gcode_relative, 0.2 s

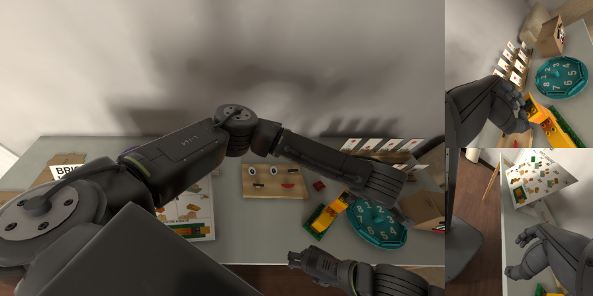R 264 -122 846, -1 0 -100, 7 100 0, 47, tips 13 9 104, 20 68 105, 5 69 105, -9 34 55, -18 32 50. L 491 -169 934, 1 1 -100, -95 31 0, 9, tips 14 -21 90, 18 -44 101, 4 -41 91, -8 -34 56, -17 -33 49. Base. Head 31 50. Camera 119 38 1405, 55 33 -77, 52 -86 0

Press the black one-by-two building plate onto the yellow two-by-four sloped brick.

T2 G91 G1 X-0.8 Y0.2 Z-0.8 A0.0 B0.0 C0.0 S11.1
T2 M100 (index) 0.0 -3.1 2.1
T2 M100 (middle) 0.0 -1.7 3.3
